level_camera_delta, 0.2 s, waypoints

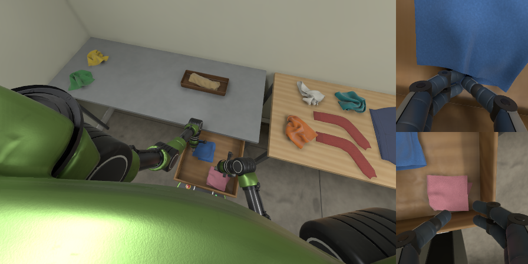R 154 838 130, 14 99 -4, 95 -14 -26, 30, tips 0 -24 146, 12 23 146, -12 23 146. L -27 1019 340, 0 100 0, -15 0 -99, 0, tips 0 8 147, 12 -6 147, -12 -6 147. Base. Head 18 66. Camera 1710, 0 91 41, 100 0 0

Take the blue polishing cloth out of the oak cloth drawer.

R501500500500500500501t500500500i500500500m500500500 L500500499500500500500t500488495i500507497m500508497 B500500500
